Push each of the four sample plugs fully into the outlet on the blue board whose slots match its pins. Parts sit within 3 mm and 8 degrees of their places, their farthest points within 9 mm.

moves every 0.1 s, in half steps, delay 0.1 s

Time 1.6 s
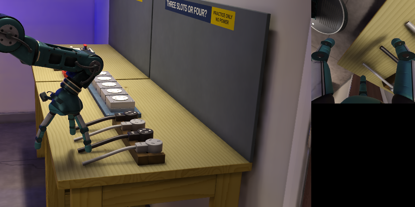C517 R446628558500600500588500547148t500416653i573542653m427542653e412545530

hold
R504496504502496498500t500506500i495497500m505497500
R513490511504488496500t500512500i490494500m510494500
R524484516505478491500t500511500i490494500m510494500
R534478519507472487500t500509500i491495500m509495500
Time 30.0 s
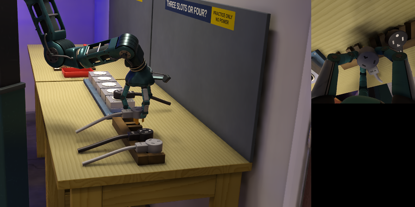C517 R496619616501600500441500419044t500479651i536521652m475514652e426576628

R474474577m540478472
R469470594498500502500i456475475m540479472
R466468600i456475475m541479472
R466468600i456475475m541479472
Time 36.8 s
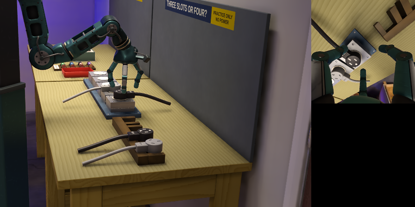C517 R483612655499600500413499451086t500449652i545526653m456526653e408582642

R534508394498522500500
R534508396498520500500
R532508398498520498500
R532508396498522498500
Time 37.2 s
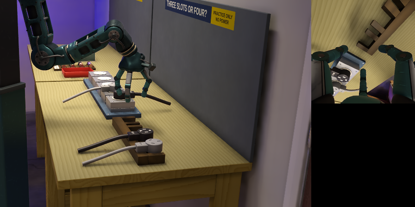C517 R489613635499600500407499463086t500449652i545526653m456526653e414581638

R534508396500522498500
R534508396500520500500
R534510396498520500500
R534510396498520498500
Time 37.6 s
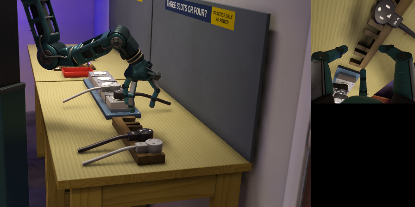C517 R498616609499600500402499481086t500449652i545526653m456526653e423577630

R532508396498520498500
R532508396500522498500
R532510398500522498500
R532510398498520500500
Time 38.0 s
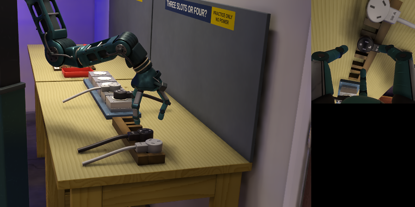C517 R504618589500600501400500495086t500449652i545526653m456526653e432571619

R532508400498520500500
R528506417498516498500
R520504438498512498500
R511502467
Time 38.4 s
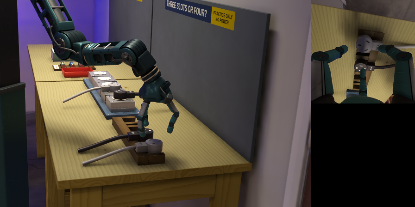C517 R511620569499600500400499508086t500449652i545526653m456526653e440562608

R503500492500502498500
hold
hold
R500520504498500500500t500503500i498499500m502499500
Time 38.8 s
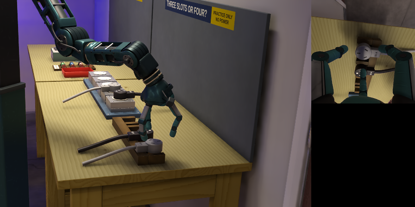C517 R511620566500600501401500510086t500449652i545526653m456526653e441562608

R500538504t500505500i496498500m504498500
R500544504i496498500
R500540502t500504500i496497500m504497500
R500530500m504498499
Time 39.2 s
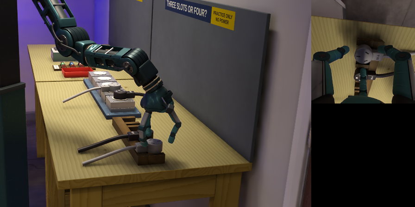C517 R511628567500600500401500510077t500454652i541524653m459524653e441561608

R500516500t500511498i486492497m514492497
R500506500t500502500i497498499m503498499
Rt500499500i501501500m498501500
Rt500495501m494503501
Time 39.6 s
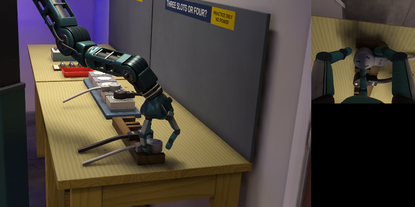C517 R512631567500600500401500510062t500459652i534520651m467519651e442561608

hold
Rt500502501i498499501m502499501
Rt500505500i496498500m504498500
Rm504498500
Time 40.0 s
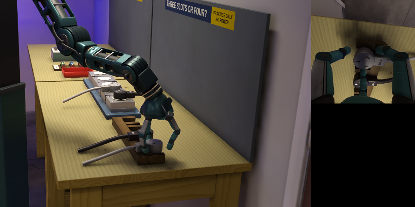C517 R512631567500600500401500510067t500458653i536521653m464521652e442561608

Rt500505500i495497500m504498500
Rt500505500m504498500
Rt500505500i496498500m504498500
Rt500505500i496497500m504498500
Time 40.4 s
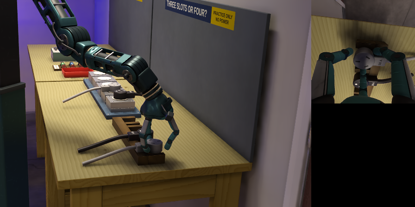C517 R511631567500600500401500510056t500464652i532518653m468518652e442561608

Rt500505500i495497500m500500501
Rt500505500i499499500m499501500
Rt500505500i501500500
Rt500501500i498499499m503499499
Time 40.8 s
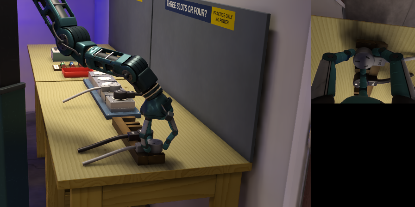C517 R512631567500600500401500510051t500470653i530517653m468519652e442561608

Rt500512495i481489493m519489494
Rt500524488i467481482m533481483
Rt500533482i459476473m541476474
R500498500t500531483i460477473
R500488500
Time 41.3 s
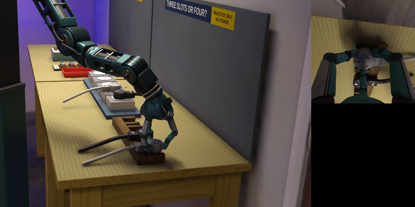C517 R511631567500600500401500510045t500472651i527516652m470517652e442561608

R500474500i461477474
R500450500
R500436500
R500454500
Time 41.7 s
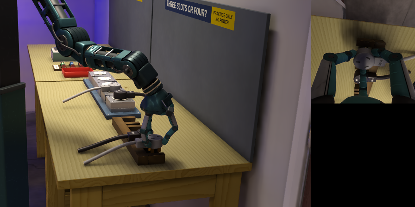C517 R512623567500600500401501510045t500473651i527516652m470517652e441562608

R498484500
hold
hold
R498486516500490500500
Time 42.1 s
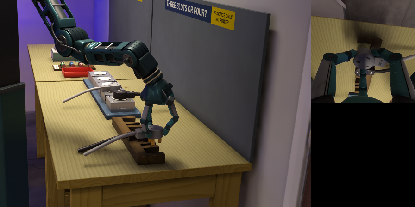C517 R511620567500600500401500510045t500473651i527516652m470517652e440562608

R492472537500480500500
R486466556500472500500
R483462568500466500500
R480466576500462500500
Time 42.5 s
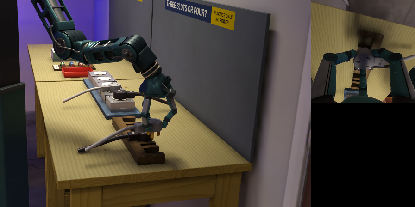C517 R509614576501600500400501494045t500473651i527516652m470517652e437567613

R480472578500462502500
R480480580500462502500
R478484583500462500500
R478486585500462500500
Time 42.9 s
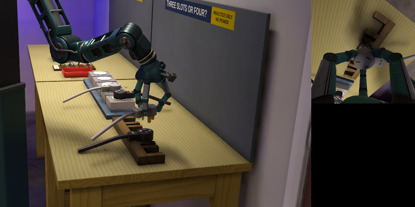C517 R504608595502600499407501462045t500473651i527516652m470517652e432572620

R478488585500464500500
R477492587500464502500
R477494587500462502500
R477494587500462500500
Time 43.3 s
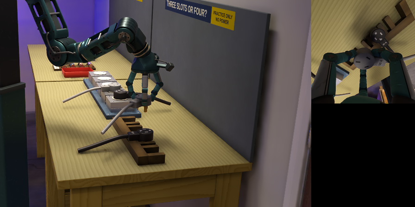C517 R499606614502600499422501438045t500473651i527516652m470517652e428575628

R479494587502464500500
R477494587500464500500
R477494587500462500500t500530485m540476474
R477496587500462500500
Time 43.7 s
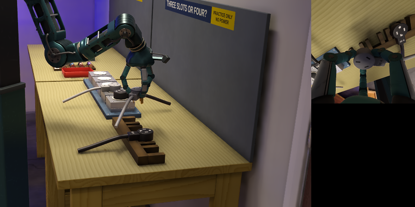C517 R495605631503600499439501421045t500473651i527516652m470517652e425577634

R477496587500464500500
R477496587500464500500
R479494587500464500500
R477496589500462500500m540475474
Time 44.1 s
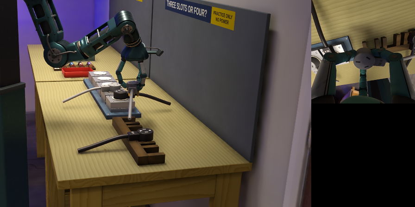C517 R490604650503600500464501407045t500473651i527516652m470517652e423578640

R477496589498462500500m540475474
R477496587498464498500m540475474
R477496587500464498500m540475474
R475496587500464500500m540475474
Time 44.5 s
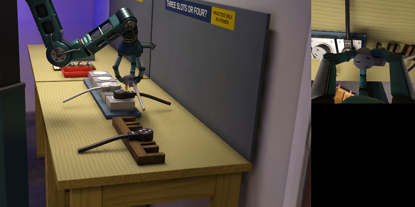C517 R484604670504600499492500400045t500473651i527516652m470517652e423578646

R476496585500464500500m540475474
R476496585498462500500m540475474
R477498587498462498500m540475474
R477498587500464498500m540475474
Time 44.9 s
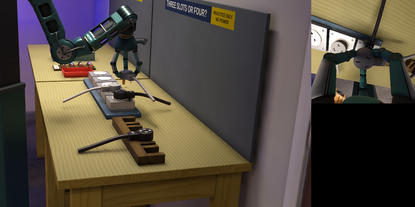C517 R478603691505600499524498403045t500473651i527516652m470517652e425576653

R476498585500464500500m540475474
R474500583498462500500m540475474
R474502583498462500500m540475474
R474504581500464500500m540475474
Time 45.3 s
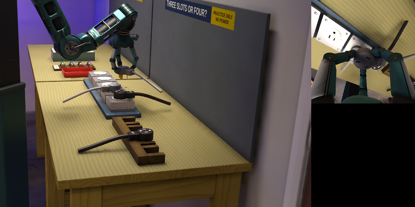C517 R474604707505600499547497412045t500473651i527516652m470517652e428573662

R474506577500464500500m540475474
R471506575500462500500m540475474
R469508573500462500500m540475474
R469510571498464500500m540475474
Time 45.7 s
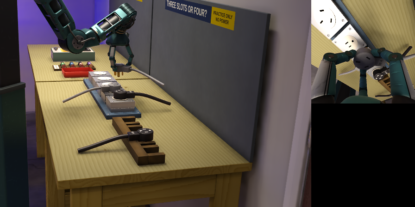C517 R467605725505600500570496429045t500473651i527516652m470517652e430569673

R471510567498464500500t500529485m540475474
R470510563500464502500m540475474
R470510559500464502500m540475474
R469508555500462500500m540475474
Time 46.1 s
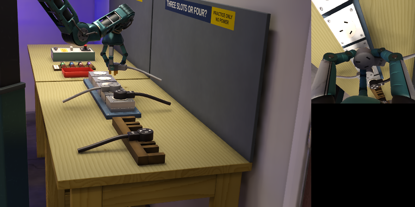C517 R461608739504600500587497451045t500473651i527516652m470517652e431563683

R467508550500462500500m540475473
R466510544500464502500m540475473
R466510538500466502500m540475473
R471508527500470500500m540475473
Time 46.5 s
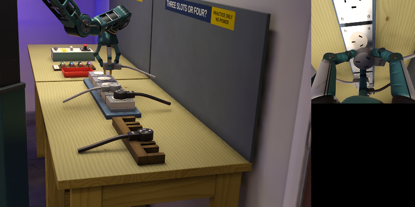C517 R453611750503600500597498477045t500473651i527516652m470517652e431556693

R480506516500478500500m540475473
R489502507500488500500m540475473
Rm540474473
Rm540474473
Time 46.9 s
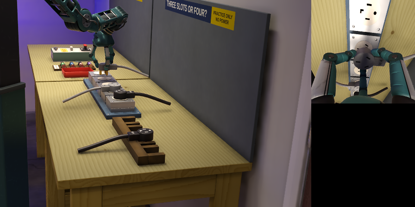C517 R449612753502600500600498491045t500473651i527516652m470517652e430554696

Rm540474473
R500502500m539474473
R500512500m539474473
R502520502m539474473
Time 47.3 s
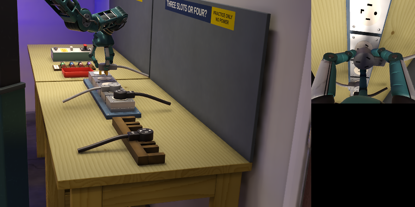C517 R449614753502600500600498491045t500473651i527516652m470517652e430554695

R502520502m539474473
R502514500m539474473
R500512498m539474473
R500510500m539474473
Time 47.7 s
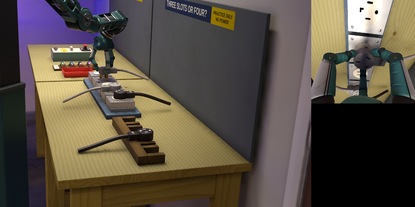C517 R450617753502600500600498491045t500472651i527516652m470517652e431553696

R500508500m539474473
R500502500m539474473
Rm539474473
Rm539474473
R500500500m539474473
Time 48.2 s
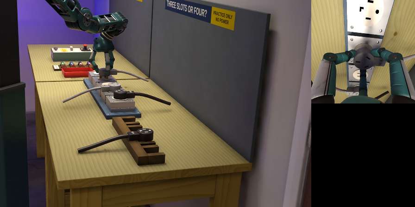C517 R450618753502600500600498491045t500472651i527516652m470517652e431553696

R500508500m539474473
R500516498m539474473
R500520500m539474473
R500524500m539474473
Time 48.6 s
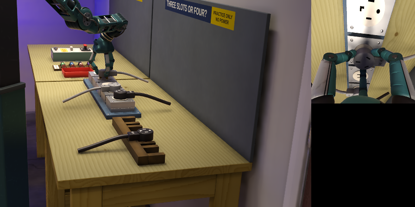C517 R450621753502600500600498491045t500473651i527516652m470517651e431553696

R500526500m539474473
R500532500m539474473
R502526500m539474473
R500520500t500530484m540477475
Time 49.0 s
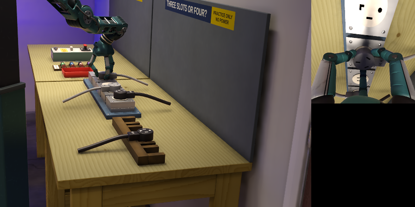C517 R450623753502600501600498491045t500472651i527516652m470517651e432551698

R500508500
R500498500
R502496500
hold
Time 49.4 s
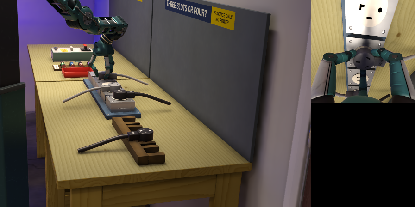C517 R450623753502600500600498491045t500472651i527516652m470517652e431552697

hold
R500498500t500516494i478487490m522487491
R500500500t500499500i499500500m501500500
Ri501500500m499500500
R500498500t500499500i501501500m499500500
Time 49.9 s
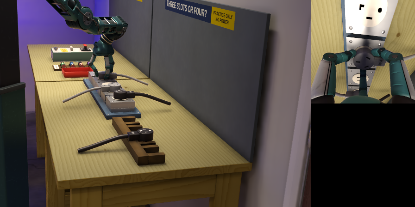C517 R450622753502600500600498491049t500470651i529517652m469518652e431552697

R500490500t500499500i501501500m499500500
R500480500t500498500i501501500m499501500
R500468500t500489500i507504500m493504500
R502460496500502500500t500484501i512507500m487508500
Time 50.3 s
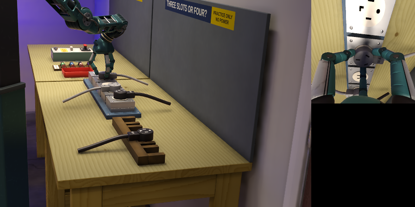C517 R450617753503600500600497491061t500463652i533519652m465520652e430553696

R511468491500510502500t500482501i514508500m486508500
R526478481500520502500m492505500
R553484465500528502500m498501500
R573486448500534502500t500498500
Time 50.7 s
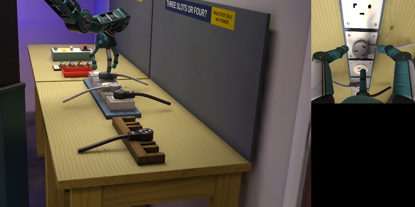C517 R458612748501600500597499474087t500449653i545526652m455526652e433556691

R584490435500534502500
R585496427500532502500
R581502424500530500500
R579506424500528500500
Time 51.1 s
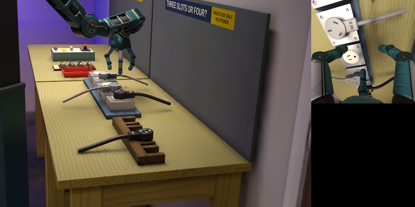C517 R476612732500600501587500451087t500448653i545526652m455526652e440558681

R577506422500528500500
R574504418498526500500
R572502414498524500500
R568502413500524500500
